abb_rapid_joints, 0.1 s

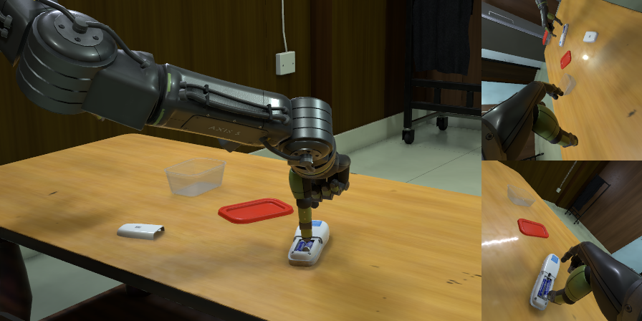R joints -4 53 4 60 113 -51 -83, 410 -531 60, 23 13 -96, 86 44 26, 45, tips 15 4 124, 15 84 126, 7 44 75, -10 40 66, -21 39 60. L joints 50 34 -83 116 24 -52 -1, 422 0 155, 50 7 -86, -16 99 -1, 88, tips 15 5 124, 24 -98 126, 6 -98 125, -10 -41 66, -21 -39 60. Torso joints 206. Camera -465 -1159 430, 73 63 -26, 65 -76 -3
T_ROB_R: MoveAbsJ [-4.3,52.9,4.4,60.3,112.8,-51.3,-83.0], vmax, fine, tool0;
T_ROB_R: g_MoveTo 45.2;
T_ROB_R: Set_thumb [15.0,3.8,124.4];
T_ROB_R: Set_index [15.2,84.4,125.6];
T_ROB_R: Set_middle [6.6,43.6,74.7];
T_ROB_R: Set_ring [-9.6,40.1,66.0];
T_ROB_R: Set_little [-21.5,39.3,59.6];
T_ROB_L: MoveAbsJ [50.5,33.6,-82.9,116.0,23.8,-52.5,-0.6], vmax, fine, tool0;
T_ROB_L: g_MoveTo 88.3;
T_ROB_L: Set_thumb [15.1,5.1,124.0];
T_ROB_L: Set_index [24.0,-98.2,125.7];
T_ROB_L: Set_middle [5.9,-98.2,125.2];
T_ROB_L: Set_ring [-9.6,-40.5,65.8];
T_ROB_L: Set_little [-21.5,-39.3,59.5];
Set_torso [205.8];

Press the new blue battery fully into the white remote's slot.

T_ROB_R: MoveAbsJ [-7.8,48.4,14.8,54.5,121.9,-58.9,-96.9], vmax, fine, tool0;
T_ROB_R: g_MoveTo 40.7;
T_ROB_R: Set_thumb [15.5,8.7,125.1];
T_ROB_R: Set_index [15.1,84.0,125.5];
T_ROB_R: Set_middle [6.6,43.6,74.8];
T_ROB_R: Set_ring [-9.6,40.2,65.9];
T_ROB_R: Set_little [-21.2,39.4,59.8];
T_ROB_L: Set_thumb [14.8,5.7,123.9];
T_ROB_L: Set_index [24.1,-98.0,125.8];
T_ROB_L: Set_middle [5.8,-98.3,125.1];
T_ROB_L: Set_ring [-9.7,-40.6,65.8];
T_ROB_L: Set_little [-21.4,-39.3,59.6];
